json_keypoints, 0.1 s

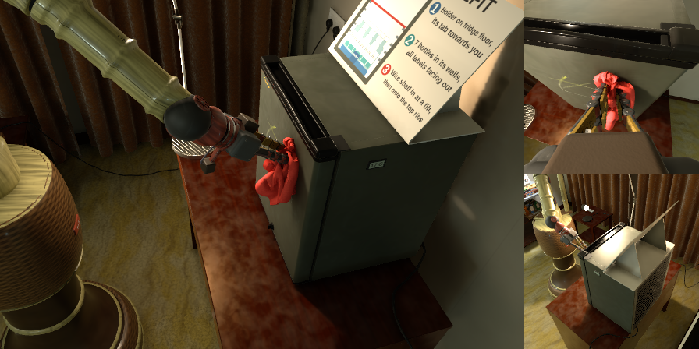R 745 -153 1168, 70 30 -65, 40 -92 0, 14. Base. Camera 561 -840 1780, 15 71 -69, 98 -17 5
{"arm": {"points": [660.6, -189.7, 1245.5, 738.0, -137.5, 1168.2, 751.5, -168.9, 1168.0]}, "base": [0.0, 0.0, 0.000]}

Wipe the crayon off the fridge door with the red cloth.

{"arm": {"points": [664.9, -203.9, 1242.5, 744.5, -155.4, 1165.6, 755.5, -181.5, 1165.7]}}
